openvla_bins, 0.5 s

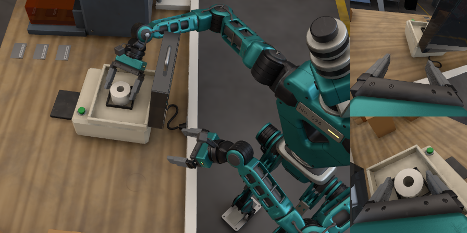R -186 -86 1431, -37 92 16, -89 -40 23, 88. L 13 90 1295, -79 -7 61, 43 -77 47, 94. Camera 1303, 2 -54 -84

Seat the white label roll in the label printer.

123 100 95 128 129 127 130 128 128 128 128 128 128 255
